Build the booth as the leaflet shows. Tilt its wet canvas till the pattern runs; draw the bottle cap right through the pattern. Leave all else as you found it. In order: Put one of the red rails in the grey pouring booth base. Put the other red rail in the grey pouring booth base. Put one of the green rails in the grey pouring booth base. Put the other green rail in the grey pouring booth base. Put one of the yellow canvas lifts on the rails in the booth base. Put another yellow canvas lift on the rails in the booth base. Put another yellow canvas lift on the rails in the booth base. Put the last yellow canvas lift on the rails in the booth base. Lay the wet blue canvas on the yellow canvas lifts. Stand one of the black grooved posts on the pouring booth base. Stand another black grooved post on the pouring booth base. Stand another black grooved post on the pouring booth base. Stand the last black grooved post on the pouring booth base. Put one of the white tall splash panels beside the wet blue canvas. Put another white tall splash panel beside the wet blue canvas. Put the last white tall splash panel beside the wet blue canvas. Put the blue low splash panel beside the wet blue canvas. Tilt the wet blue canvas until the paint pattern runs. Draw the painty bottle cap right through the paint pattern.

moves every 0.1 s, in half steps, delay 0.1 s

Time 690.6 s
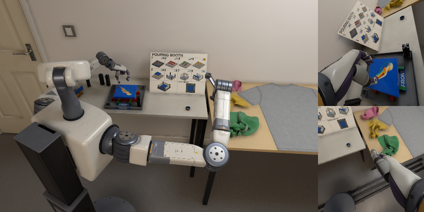C541 R561702472446584502568542560028t555604574i526639602m504653602r482645598l460623585e552681380 L435724578503600500415503448048t515485624i523422625m507422625r490459565l478461559e348700522

L423500573500456500500r500501501
L425500575500458500500
L425500575500456503500e492480503
L425500575500456503500
L423498573500456503500
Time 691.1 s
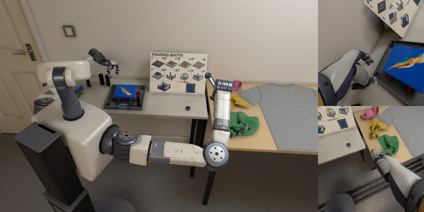C541 R561702472446584502568542560028t555604574i527641601m504653602r482645598l460623585e552681380 L416724598502600500442501419048t515485624i523422625m507422625r490460566l479460559e344697522

L423502573499458501500
L426504573499458501500
L430512569500460503500
L448534553501470501500
L468554531501482501500
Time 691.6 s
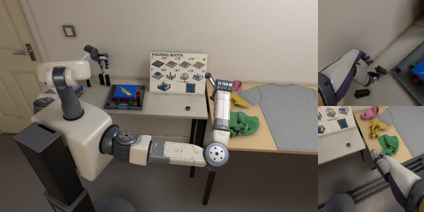C541 R561702472446584502568542560028t555604574i527641601m504653602r482645598l460623585e552681380 L396726617501600499476500403048t515485624i523422625m507422625r490460566l479460559e347693524

L488544513501492501500
L496518504
hold
hold
L501500499
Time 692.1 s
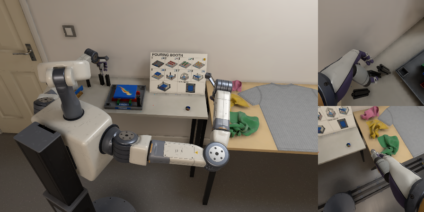C541 R561702472446584502568542560028t555604574i527641601m504653602r482645598l460623585e552681380 L394733620500600500481500402048t515485624i523422625m507422625r490460566l479460559e349695524

L503506500t500495500i500505500m500505500
L516522504
L530542506t500495500i500505500m500505500
L527554506t500495500i500505500m500505500
L513554504t500496500i500505500m500505500
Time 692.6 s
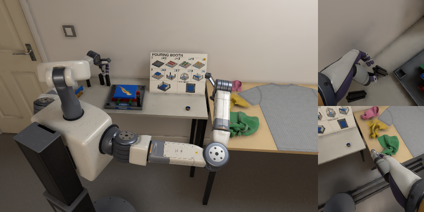C541 R560702472446584502568542560028t555604574i527641600m504653602r482645598l460623585e552681380 L398739620500600500481500402037t515480624i523427625m507427625r490460566l479460559e352696524

L503534500500498500500t500496500i500505500m500505500
Lt500496500i500505500m500505500
Lt500495500i500505500m500505500
Lt500495500i500505500m500505500
Lt500495500i500505500m500505500
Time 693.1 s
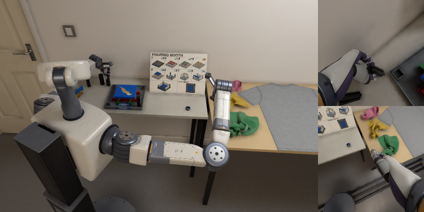C541 R560702472446584502568542560028t555604574i527641600m504653602r482645598l460623585e552681380 L398744620500600500482500402025t515474625i523435625m507435625r490460566l479460559e354699524

Lt500500499i500505500m500501500
Lt500493498i500502499m500502499
Lt501486496i499504498m499505497r500500497l500500498
Lt502480494i499506497m499508496
Lt502482495i499507498r500500497l501500497
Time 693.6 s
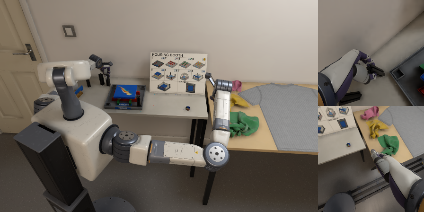C541 R561702472446584502568542560028t555604574i527641600m504653602r482645598l460623585e552681380 L398744620500600500482500402020t515472624i524437625m506437625r490460564l479460558e354699524

Li499508497r500500497
Lr500500497l501499498
Lr500500497l500500498
L506482497
L512450490500498500500i499508498m500508497r500500497l500500498
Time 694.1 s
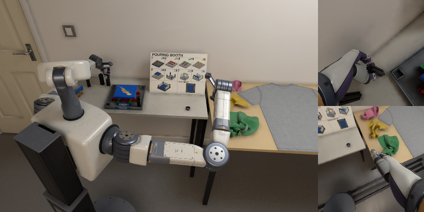C541 R561702472446584502568542560028t555604574i527641600m504653602r482645598l460623585e552681380 L399744620500600500482500402019t515471624i524437625m506437625r490460560l479460555e354699524

L530436474501492499500e484482502
L555448453503484500500e487490499
L562480446503482500500r500499499l500499498e496504499
L551510457501486499500e503514497
L529522475
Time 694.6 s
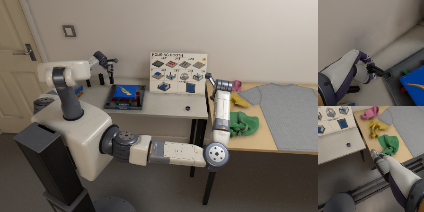C541 R561702472446584502568542560028t555604574i527641600m504653602r482645598l460623585e552681380 L409734611500600502492502400019t515471624i524437625m507437625r491460558l479459552e352697524

L512514493500498500500r499499499l500499499
L501504499
hold
L500498500499500499500r500498499
hold
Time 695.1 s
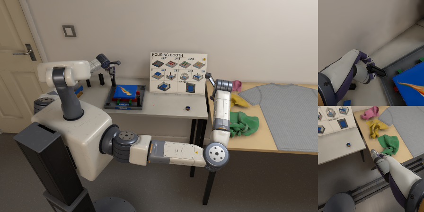C541 R561702472446584502568542560028t555604574i527641600m504653602r482645598l460623585e552681380 L412736609500600502494502400019t515471624i524437625m507437625r490459557l478458551e352699523

hold
L500500500
L500504500501498501500
L501508499
L501510499
L500510500
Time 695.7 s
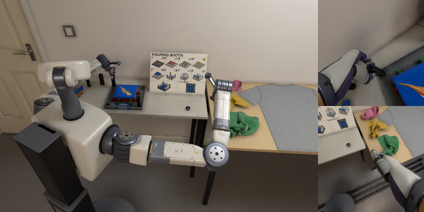C541 R561702472446584502568542560029t555604574i527641600m504653602r482645598l460623585e552681380 L412737609500600502495502400019t515471624i524437625m507437625r490457556l478458551e353700523

L500510500
L500510500
L500510500
L500510500
L500510500
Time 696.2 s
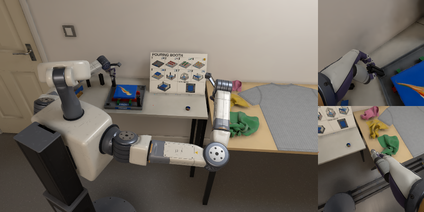C541 R561702472446584502568542560029t555604574i527641600m504653602r482645598l460623585e552681380 L412740609501600502495502400019t515471624i524437625m507437625r490457556l478458551e353701523

L500510500
L500510500
L500510500
hold
hold
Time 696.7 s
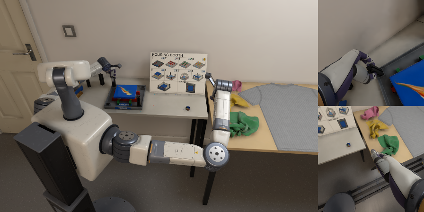C541 R561702472446584502568542560029t555604574i527641600m504653602r482645598l460623585e552681380 L412743609500600502495502400019t515471624i524437625m507437625r490457556l478458551e353702523

Lt501488497i499506498m499506498
Lt500496499i500502499m500502499
L500500500t500501500i500499500m500499500
Ri500500499 L499494501t500503500i500497500m500497500
L497468503t500505500i500495500m500495500
L493442504502502504500t500514500i500486500m500486500r500500503l500502504
Ri500504495 L478432509503510514500t500511500i500488500m500488500r500501504l500501503
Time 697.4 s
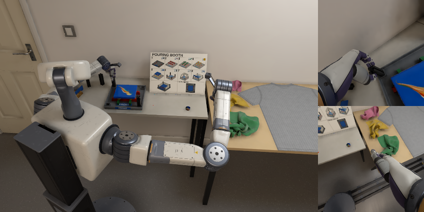C541 R561702472446584502568542560028t555604574i526639602m504653602r482645598l460623585e552681380 L412738609500600502495502400028t515475624i524433625m506433625r490457556l478458551e353701523

L462436517505518524500t500507500r500502507l501502506
L449462526508524532500t500501500r500501504
L443488529508528535500r500499503l500500503
L440502529510528536500r500500502l500500502
L440500529510528536500r500500502l500500502e477484498
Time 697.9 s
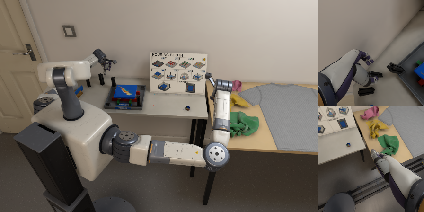C541 R561702472446584502568542560028t555604574i526640601m504653602r482645598l460623585e552681380 L401728614480597509478505403047t515484624i524422625m506422625r490459563l479460557e351694524

L440502529510528536500
L441502527510528536500r500501501
L451514523508526532500r500501501
L458520518507520525500
L476516511503510514500r500500501
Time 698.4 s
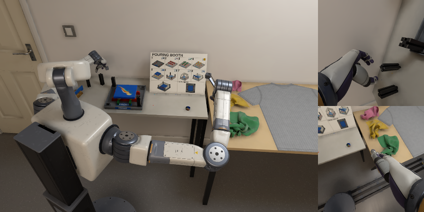C541 R561702472446584502568542560028t555604574i526641601m504653602r482645598l460623585e552681380 L384729623453584527451501413047t515484624i524422625m506422625r490459565l478461559e345692523

Lr500500501
hold
L501500499
hold
L504512501t500495500i500504500m500505500
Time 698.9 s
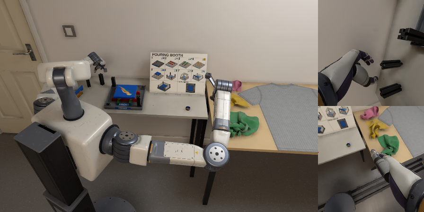C541 R561702472446584502568542560028t555604574i526641601m504653602r482645598l460623585e552681380 L382731624450582529449500414047t515484624i524422625m506422625r490460566l478460559e344692523

L514528502
L521542501t500495500i500504500m500505500
L520548499t500496500i500504500m500505500
L511548500t500496500i500504500m500505500
L506544500t500496500i500504500m500505500
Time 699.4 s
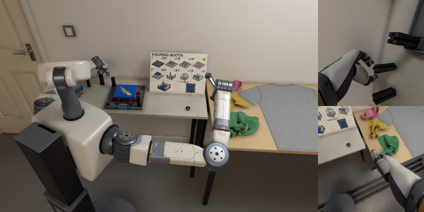C541 R561702472446584502568542560028t555604574i526641601m504653602r482645598l460623585e552681380 L385738624450582529449500414036t515479624i524427625m506428625r490460566l478460559e347696523

L503534500t500496500i500504500m500505500
Lt500496500i500504500m500505500
L500502500t500496500i500504500m500505500
Lt500496500i500504500m500505500
Lt499500500i500504500m500502500
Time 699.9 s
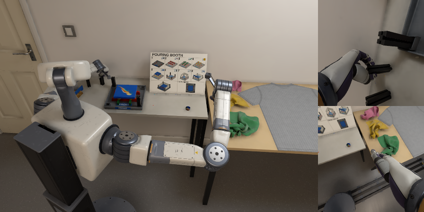C541 R561702472446584502568542560028t555604574i526641601m504653602r482645598l460623585e552681380 L386745624450582529449500414023t515473625i524434625m506436625r490460566l478460559e349698523

Lt500501500i500504501m500499500
Li500504500
Li500505500
Lt500494499i499502499m500503499
Lt501486497i499504499m500506498r500500498l501500499
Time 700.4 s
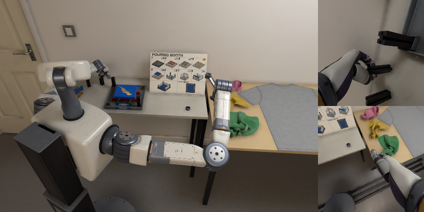C541 R561702472446584502568542560028t555604574i526641600m504653602r482645598l460623585e552681380 L386745624451582529449500414023t515475625i524439626m506436626r490460566l478460559e349698523

Lt502480495i498507498m499509497r500500497l501500497
Lt502481495i499509497
Li498510497m499509497r500500497
Lr500500497l500500498
Ll500500498
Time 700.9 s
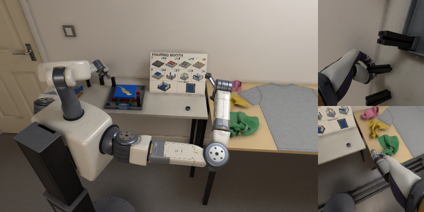C541 R561702472446584502568542560028t555604574i526641600m504653602r482645598l460623585e552681380 L386745624451582529449500414019t515472625i524438626m506438625r490460562l479460556e349698523

Lr500500497l500499498
hold
Lr500499497l500499498
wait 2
L500462500r499499498l500499498
L500424500
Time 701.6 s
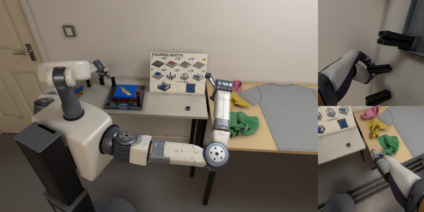C541 R561702472446584502568542560028t555604574i526641600m504653602r482645598l460623585e552681380 L386745624450582529449500414019t515472625i523438626m506438625r490459558l479459552e349698523

L506396500500502500500e492454509
L517398494500506500500t501482495r500498499
L543408489500516500500
L570430484500528500500
L593460477500536500500
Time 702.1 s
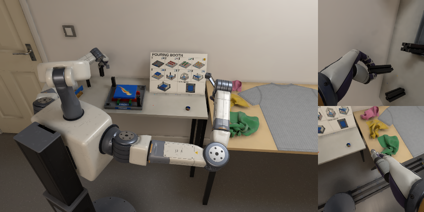C541 R560702472446584502568542560028t555604574i526641600m504653602r482645598l460623585e552681380 L392720622453582533442500418019t515472625i523439626m506438625r490457556l478458551e347689524

L602484475499540499500
L607498474499542499500
L607500474500542500500
L608500475500542500500e537496507
L608500475499542499500
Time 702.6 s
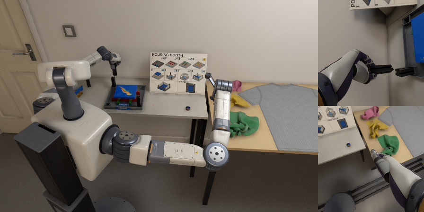C541 R561702472446584502568542560028t555604574i526641600m504653602r482645598l460623585e552681380 L419717616468582547417500444019t515472625i523439626m506438625r490457556l478458551e354689526

L605500475499542499500
L605500475499542499500
L604498477501542499500
L604502477501542499500
L602512475500542500500
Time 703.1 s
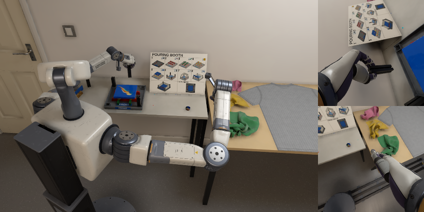C541 R561702472446584502568542560029t555604574i526641600m504653602r482645598l460623585e552681380 L448717610488582556402500479019t515472625i523439626m506438625r490457556l478458551e367689527

L595526477500538500500
L574556485500530500500
L548584490500520500500
L524586495500510500500
L507568498
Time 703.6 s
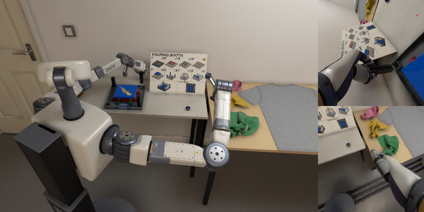C541 R561702472446584502568542560029t555604574i526641600m504653602r482645598l460623585e552681380 L468730605503583556400500506019t515472625i523439626m506438625r490457556l478458551e384693525

L500536500
L499514499
hold
hold
hold
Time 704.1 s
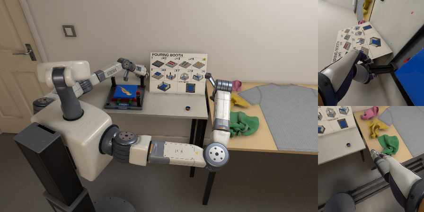C541 R560702472446584502568542560029t555604574i526641600m504653602r482645598l460623585e552681380 L468736605504582557400500507019t514472625i523439626m506438625r490457556l478458551e386697524

L499508501497500497500
L500512500497498494500
L499516499496498496500
L499522499497498497500
L499526501
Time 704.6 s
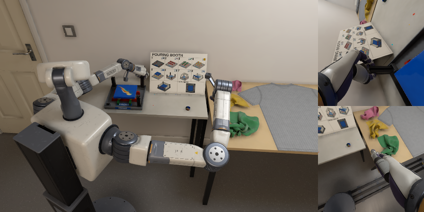C541 R560702472446584502568542560029t555604574i526641600m504653602r482645598l460623585e552681380 L469736604506583556400504506018t512472624i523439626m506438625r490457556l478458551e385698524

L499530501
Ri500500499 L502504504499500501500t507482495i500508497m500509496
L499502504
hold
Ri501504495
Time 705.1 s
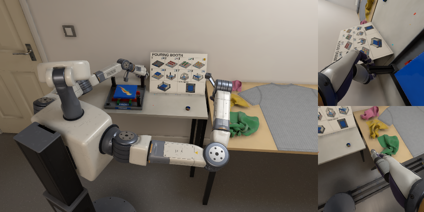C541 R561702472446584502568542560028t555604574i526639602m504653602r482645598l460623585e552681380 L469737605507583556400504506018t512472624i524440625m506438625r490457556l478458551e385698524

hold
hold
L499502501496500502500
L499500501
hold
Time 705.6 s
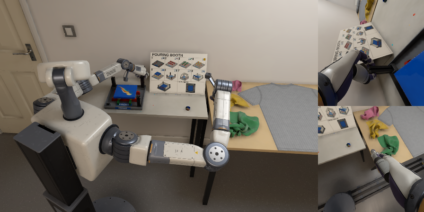C541 R560702472446584502568542560028t555604574i527641601m504653602r482645598l460623585e552681380 L469736604506583555400504506019t513472624i524440625m506438625r490457556l478458551e385698524

L500500500
hold
hold
hold
L500504500499496499500t505481495
L500508500496494499500
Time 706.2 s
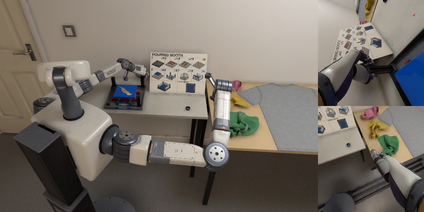C541 R561702472446584502568542560028t555604574i527641601m504653602r482645598l460623585e552681380 L469736604506584555400504506019t514472625i524439625m506438625r490457556l478458551e385698524

L500514500496494499500
L500518500
L499522501
L499502504
hold
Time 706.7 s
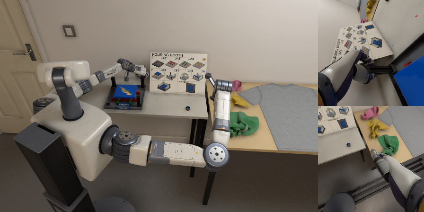C541 R560702472446584502568542560028t555604574i527641601m504653602r482645598l460623585e552681380 L469737604505584554400505502018t513472624i524439625m506438625r490457556l478458551e385698523

hold
hold
hold
hold
L500502500
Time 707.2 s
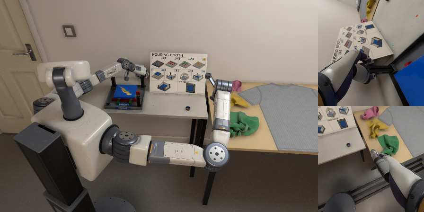C541 R560702472446584502568542560028t555604574i527641601m504653602r482645598l460623585e552681380 L469736604505585553400505502019t515472625i524439625m506438625r490457556l478458551e386698524

L500498500
hold
hold
L500500500
hold
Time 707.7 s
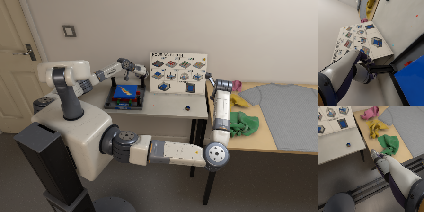C541 R561702472446584502568542560028t555604574i527641601m504653602r482645598l460623585e552681380 L469736604505585553400505502019t516472625i524439625m506439625r490457556l478458551e385698524

hold
L500502500500502500500
L501504499499506504500
L501508499499508504500
L503508500500506503500
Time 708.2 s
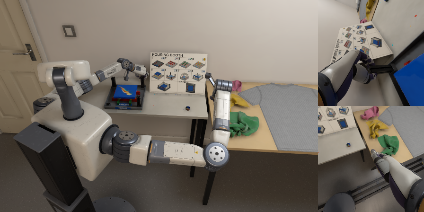C541 R560702472446584502568542560028t555604574i527641600m504653602r482645598l460623585e552681380 L468737604505585553400503504019t516472625i524439625m506439625r490457556l478458551e386697524

L501512501
L501510501
L500510500
L500508500500500500500
L500510500i498510497m500507498
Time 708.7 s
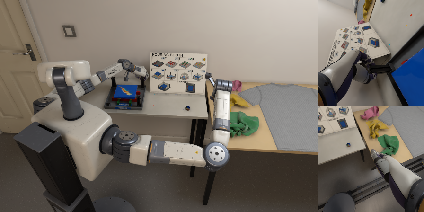C541 R561702472446584502568542560028t555604574i527641600m504653602r482645598l460623585e552681380 L469739604505585552400502506019t516472625i524439625m506438625r490457556l478458551e388698523

L500510500
L500510500
L500510500
L500514500
L499516501
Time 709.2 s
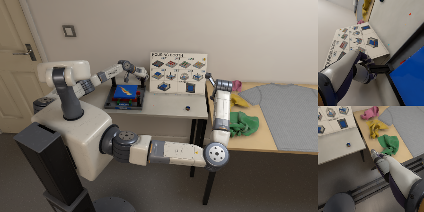C541 R561702472446584502568542560028t555604574i527641600m504653602r482645598l460623585e552681380 L469741604505585553400502506019t516472625i524438626m507438625r490457556l478458551e388699523

L499518501
L500502503
hold
hold
hold
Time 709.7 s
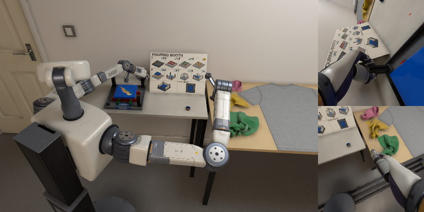C541 R561702472446584502568542560028t555604574i527641600m504653602r482645598l460623585e552681380 L469741604505585553400502506019t515472625i524439626m507438625r490457556l478458551e389698523

L499504499
hold
L499506501
L497510500
L497514500
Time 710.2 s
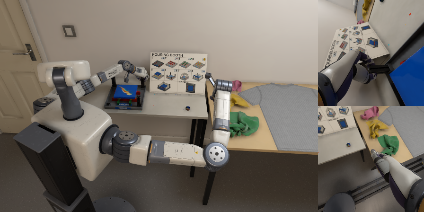C541 R561702472446584502568542560028t555604574i527641600m504653602r482645598l460623585e552681380 L469741604505585553400502506019t515472625i524439626m507438625r490457556l478458551e389699523

L499520501
L499522501
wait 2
Lt503485496i499508497m499507497
L497518503t501494499i499503499m500503499
Lt500501500i500499500m500499500
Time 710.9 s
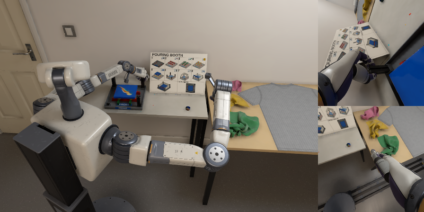C541 R560702472446584502568542560029t555604574i527641600m504653602r482645598l460623585e552681380 L469741604506585553400503506018t514472625i524439625m506438625r490457556l478458551e389699522

L497510503t501503500i500497500m500497500
L492476503497496500500t501504500i500495500m500495500
L480438503497490497500t501514500i500486500m500485500r500501502l500501501
L449438505496474493500t501511500i500485500r500502506l501502505
L421464505494458489500t500506500i500490500r500502504l500502504
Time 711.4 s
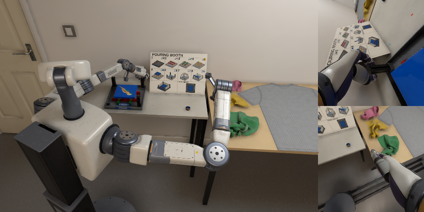C541 R561702472446584502568542560029t555604574i527641600m504653602r482645598l460623585e552681380 L467737605504586552400503503032t514478625i524432626m506431625r490457556l478458551e386698524

L404488509491450486500r500502507l501502504
L403496510490448485500l500501504
L401500509488448486500r500501505
L404498509490448488500r500500502l500500503e430504492
L403496510491448486500e435502491
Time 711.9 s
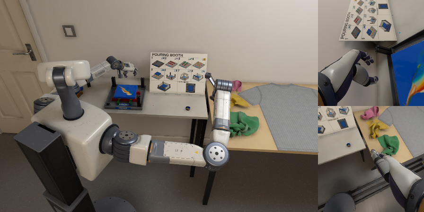C541 R560702472446584502568542560029t555604574i527641600m504653602r482645598l460623585e552681380 L443733607493589544409512461048t515485625i524422626m506422625r490460565l478461558e363701524

L403500510491448486500e440504488
L401500512490448488500
Ri500500499 L403500510488448486500
L403496510491448486500
Ri500500499 L401498509491448486500
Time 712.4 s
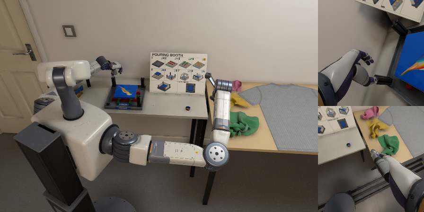C541 R561702472446584502568542560028t555604574i527641600m504653602r482645598l460623585e552681380 L418732609486594531438516423048t515484625i524422626m506422625r490460566l478461559e348701521

Ri500504495 L400498510490448488500
L400500510490448488500
L400498510490448488500
L400498510490448488500e474488492
L400498510491448486500e476486494
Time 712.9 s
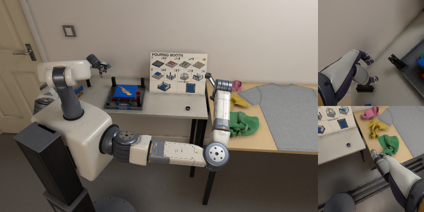C541 R561702472446584502568542560028t555604574i526640601m504653602r482645598l460623585e552681380 L392732612487598516482514403048t515484625i524422626m506422625r490460566l478461559e339701518

L401500509491450486500
L398500509490448488500
L400500510490448488500
L413508509491456489500
L428516507494464492500
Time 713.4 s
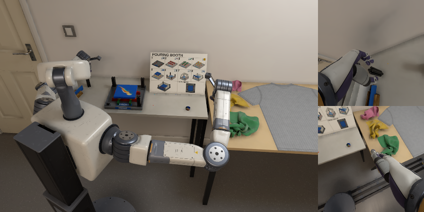C541 R561702472446584502568542560028t555604574i526641601m504653602r482645598l460623585e552681380 L368732614494600504525505403048t515484625i524422626m506422625r490460566l478461559e334698517

L461514504496480496500
L487504502499492499500
L500500500
hold
L500500500
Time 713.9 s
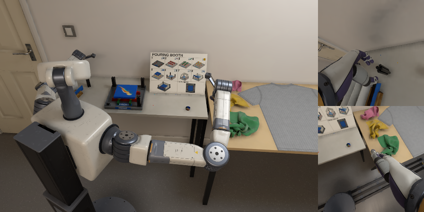C541 R561702472446584502568542560028t555604574i526641601m504653602r482645598l460623585e552681380 L356734615500600499546499411048t515484625i524422626m506422625r490460566l478461559e334698517

L504510507t500494500i500505500m500505500
L516528518503500500500
L519544521t500494500i500505500m500505500
L513552512t500494500i500506500m500505500
L504542504t500494500i500505500m500505500
